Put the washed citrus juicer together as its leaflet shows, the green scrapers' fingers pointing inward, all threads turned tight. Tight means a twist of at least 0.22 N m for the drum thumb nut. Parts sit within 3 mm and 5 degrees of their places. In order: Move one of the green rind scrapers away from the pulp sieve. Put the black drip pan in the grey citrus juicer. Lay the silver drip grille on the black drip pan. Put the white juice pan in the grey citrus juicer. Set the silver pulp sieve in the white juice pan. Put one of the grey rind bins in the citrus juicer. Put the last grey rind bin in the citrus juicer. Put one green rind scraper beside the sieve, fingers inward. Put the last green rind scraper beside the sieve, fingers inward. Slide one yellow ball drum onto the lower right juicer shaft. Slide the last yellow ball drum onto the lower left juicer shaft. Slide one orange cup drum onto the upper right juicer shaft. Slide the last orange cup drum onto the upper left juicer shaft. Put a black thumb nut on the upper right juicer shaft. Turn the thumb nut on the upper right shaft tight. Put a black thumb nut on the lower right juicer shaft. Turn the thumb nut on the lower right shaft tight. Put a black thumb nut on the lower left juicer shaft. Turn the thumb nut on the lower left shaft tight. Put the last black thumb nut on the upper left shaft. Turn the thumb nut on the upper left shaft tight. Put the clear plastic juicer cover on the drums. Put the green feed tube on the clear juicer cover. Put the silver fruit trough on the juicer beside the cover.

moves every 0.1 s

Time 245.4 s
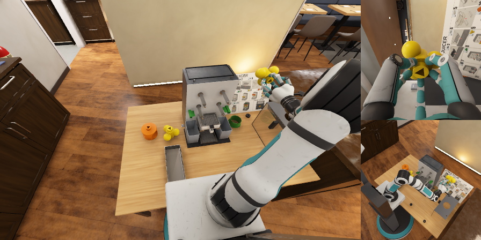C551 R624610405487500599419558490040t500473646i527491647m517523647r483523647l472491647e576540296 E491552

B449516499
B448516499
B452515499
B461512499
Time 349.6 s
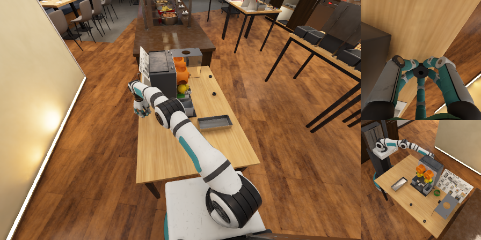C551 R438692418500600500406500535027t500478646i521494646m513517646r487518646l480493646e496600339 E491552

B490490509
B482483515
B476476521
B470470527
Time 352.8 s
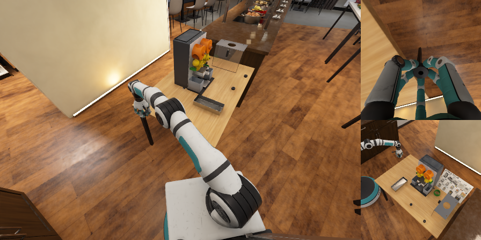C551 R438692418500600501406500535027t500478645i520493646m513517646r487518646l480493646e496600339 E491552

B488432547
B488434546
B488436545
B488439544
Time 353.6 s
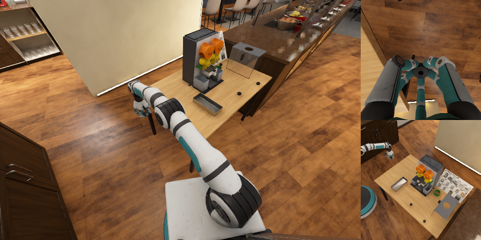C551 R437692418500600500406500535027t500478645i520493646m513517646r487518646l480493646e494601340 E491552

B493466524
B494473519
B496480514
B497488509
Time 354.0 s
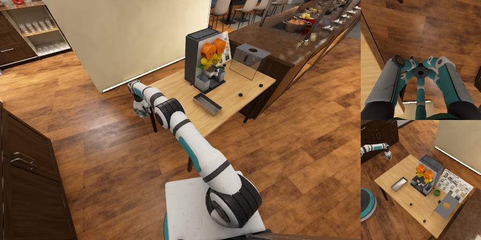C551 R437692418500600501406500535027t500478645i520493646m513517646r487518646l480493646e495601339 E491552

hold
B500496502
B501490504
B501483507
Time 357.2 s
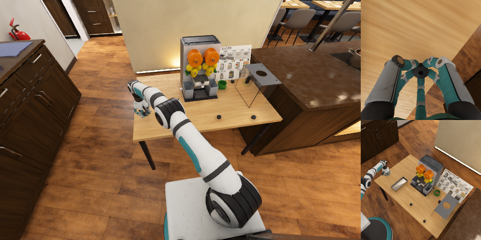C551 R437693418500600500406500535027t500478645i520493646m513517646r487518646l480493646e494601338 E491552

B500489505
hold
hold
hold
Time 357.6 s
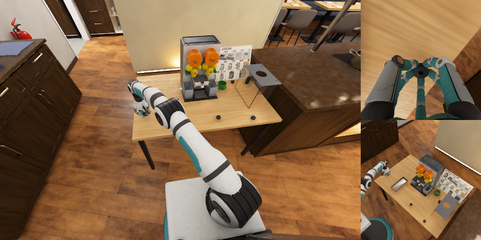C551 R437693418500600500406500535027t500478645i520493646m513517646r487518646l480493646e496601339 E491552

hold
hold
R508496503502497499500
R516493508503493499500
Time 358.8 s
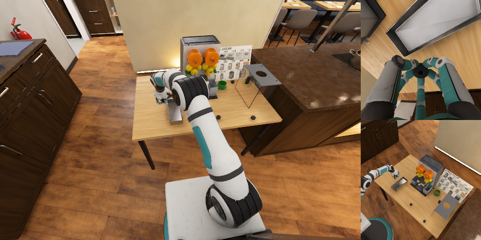C551 R473677438502595530403509478027t500478645i520493646m512517646r487518646l480493646e513573337 E491552

R550477518513480495500
R550477517514480494500
R550476515515480493500
R551476514515481492500
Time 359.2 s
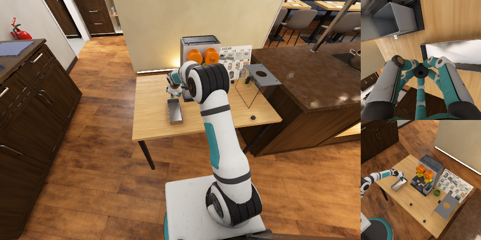C551 R498666448497585552418527450027t500478645i521493646m512517646r487518646l480493646e525561332 E491552

R551475512516482491500
R550476511517482491500
R545477509516485491500
R541479507515488491500
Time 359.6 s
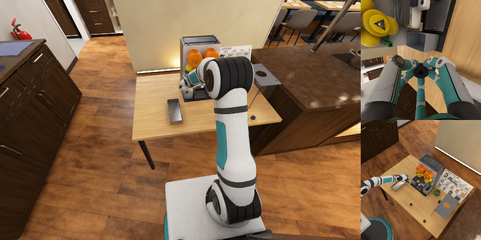C551 R518655453492571570437551441027t500478645i521493646m512517646r487518646l480493646e536553327 E491552

R539479507515488491500
R542478507516489490500
R544476507517490488500
R548473507519491486500
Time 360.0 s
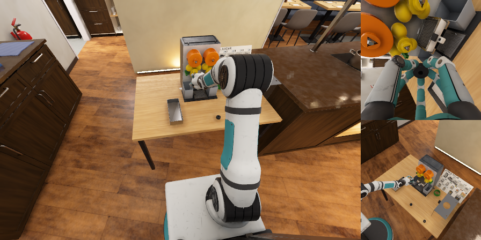C551 R534647456490556582455571446027t500478645i521493646m512517646r487518646l480493646e544550324 E491552

R550471508521491485500i472505482r516477483
R549472509523492484500
R545474510523493483500
R539477512523495483500
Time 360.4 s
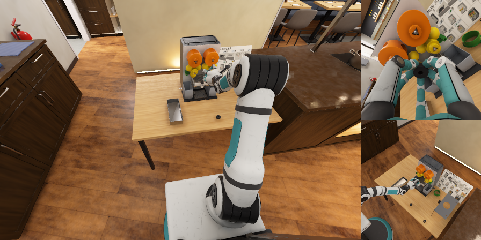C551 R557632462489525596485595473027t500478645i520493646m512517646r487517646l480493646e553550324 E491552

R533479515522495484500
R524484519518496486500
R515489521514497489500
R507494520510498493500
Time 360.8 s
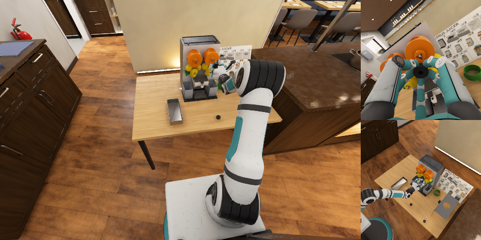C551 R566626471486503599505600498027t500478645i520493646m512517646r487517646l480493646e559557331 E491552

R502497519506499497500
R499498515
R498499510
R499498504500500500500
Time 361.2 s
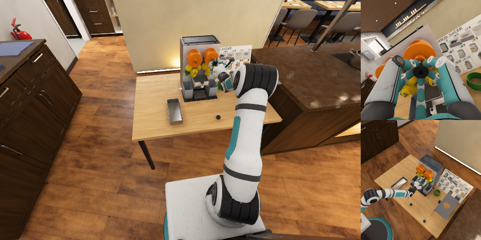C551 R566625477485500599507600501027t500478645i520493646m512517646r487517646l480493646e559563335 E491552

R500499500
R500499499
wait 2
Rm482476480l527511481
hold
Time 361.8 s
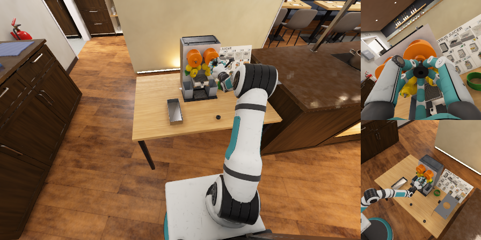C551 R566625477485500599507600501027t500478645i520493646m512517646r487517646l480493646e559563336 E491552

hold
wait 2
R499499499
hold
hold
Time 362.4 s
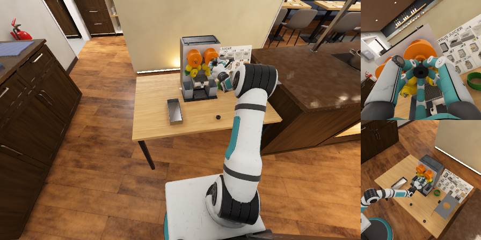C551 R565625477485500599507600501027t500478645i520493646m513517646r487517646l480493646e559563336 E491552

hold
R500499500r517478482l528509481
R500499502
R499498503
R498498504500499500500
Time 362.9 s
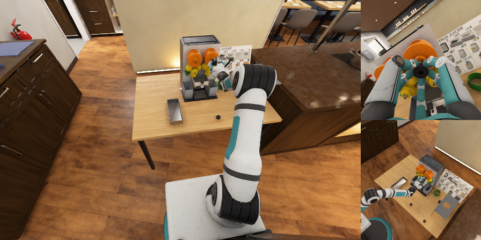C551 R565625478485500599507600501027t500478645i520493646m513517646r488518646l480493646e559563336 E491552

R498498505
R499499505
R499498504
R500499502
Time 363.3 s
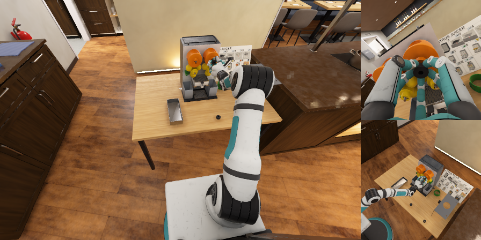C551 R564625481484500599507600501027t500478645i520493646m513517646r488518646l480493646e559565337 E491552

R500499502
hold
hold
R499499500497500521500
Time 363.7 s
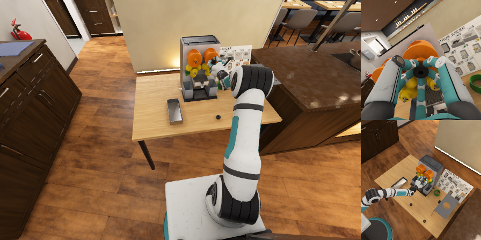C551 R564625481484500599502600500027t500478645i520493646m513517646r488518646l480493646e559565338 E491552

R499499500494500543500
R500499499492500550500
R500498500492500551500i471506482m480476480r516477483
R500499500492500551500
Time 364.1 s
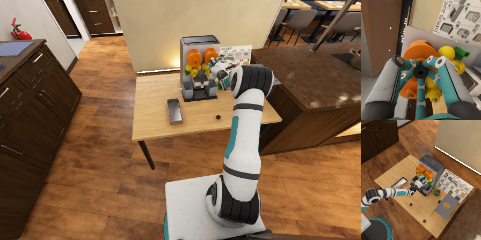C551 R564625482485500599440580491027t500478645i520493646m513516646r488518645l480493646e559566338 E491552

R500499499492500550500
R500499500492500550500
R500499500492500551500
R500499500492500551500
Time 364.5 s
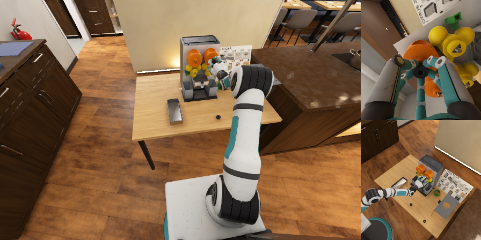C551 R564625482485500599401503485027t500478645i520493646m513517646r488517646l480493646e559566338 E491552

R500499500492500550500
R500499500492500550500
R500499500492500550500
R500499500492500551500
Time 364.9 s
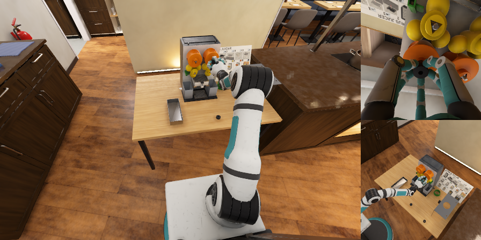C551 R564625482485500599421439488027t500478645i520493646m513517646r488517646l480493646e559565338 E491552

R499499500492500551500
R499499500493500550500
R499499500493500550500
R499499500492499551500
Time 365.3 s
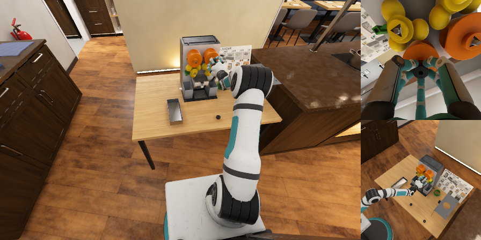C551 R564625482485500599497400499027t500478645i520493646m513517646r488517646l480493646e559566338 E491552

R499499500492499551500
R499499499492500550500
R499499499492500550500t500521488i471507482m480477480r515477483
R499499500492500550500
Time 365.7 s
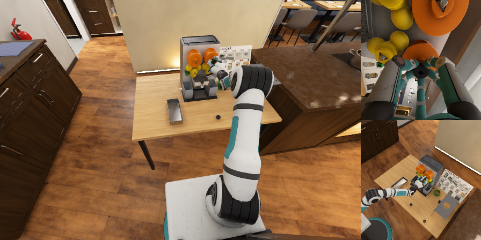C551 R564625482485500599560421509027t500478645i520493646m513517646r488517646l480493646e559566338 E491552

R499499500492500550500
R499499500492500551500
R499499500493500551500
R499499500493500550500
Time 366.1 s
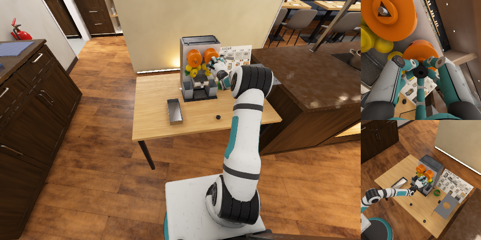C551 R564625482485500599599497515027t500478645i520493646m512517646r487517646l480493646e559566338 E491552

R499499500492499550500
R499499499492499550500
R499499499492500550500
R499499500492500551500
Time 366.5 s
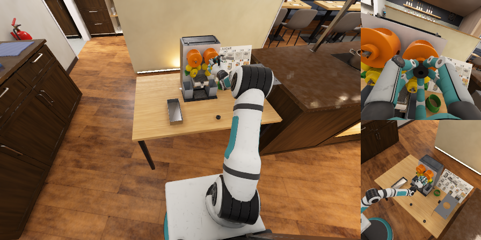C551 R564625482484500599572569511027t500478645i520493646m512517646r487517646l480493646e559566338 E491552

R499499500494500537500
R499499499498500516500
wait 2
Rt500515492i479504488m486483487r512484489l520507488
Rt500504498i493501497m496495497r504495497l506502497
Rt500499500i500500501m500501500r499500500l499500500
Ri501500500r499500500
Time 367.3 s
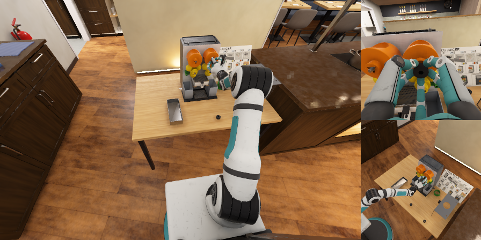C551 R564625482484500599553584509030t500476646i522493647m514518647r486519646l478492646e559566338 E491552

Rt500499500m500500499r499500500
Ri500500499m500500499l500500499
Rt500497499i502499499m501502499r498502499l497499499
Rt500494500i506498500m504506500r496505500l493498500
Ri506497500m504506500
Rt500497501r498504501
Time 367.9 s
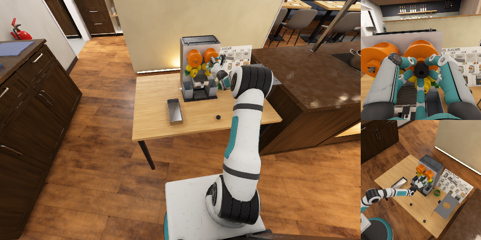C551 R564625482484500599553584509041t500471646i527491646m517523646r483522646l473491646e559566338 E491552

Ri501499501m501501501
R500498499
R499498499501500495500i500501500
R499498499504500477500
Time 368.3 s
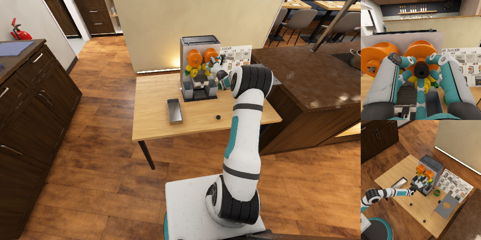C551 R564625482484500599556582509044t500470646i529490647m518524647r483524647l471490646e559566338 E491552

R500499499506500459500
R500499499507500451500
R500498499508500450500
R500499499509500450500
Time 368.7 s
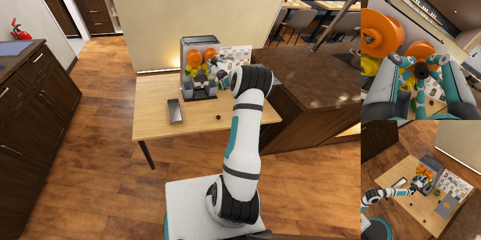C551 R564625482484500599592535515044t500470646i529491646m518524647r483524647l471490646e559566338 E491552

R501499499508500450500
R501499499508500450500
R500498498508500450500
R500499499508500450500
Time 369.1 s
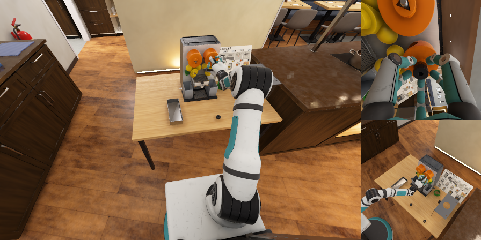C551 R564625482484500599586450514044t500470646i529491646m518524647r483524647l471490646e559566338 E491552

R500499499508500450500
R501499499508500450500
R500499499508500450500
R500499499508500450500
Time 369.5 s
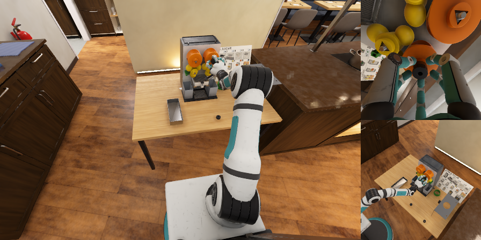C551 R564625482484500599526404504044t500470646i529491646m518524647r483524647l471490646e559566338 E491552

R500499499508500450500
R500498499508500450500
R500498499508500450500
R500499499508500450500
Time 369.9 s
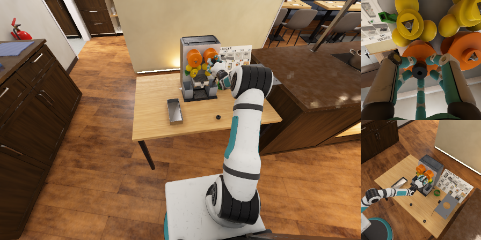C551 R564625482484500599451413492044t500470646i529491646m518524647r483524647l471490646e559566338 E491552

R501499499508500450500
R501499499508500450500
R500499498509500450500
R500499498509500450500
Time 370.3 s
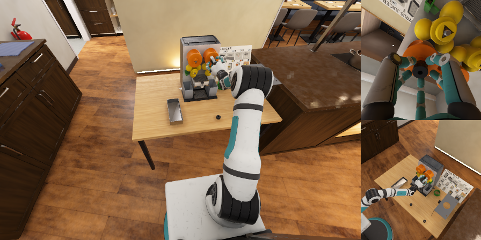C551 R564625482484500599405474484044t500470646i529491646m518524647r483524647l471490646e559566338 E491552

R500499499508500450500
R500499499508501450500
R500499499508500450500
R500499499508500450500
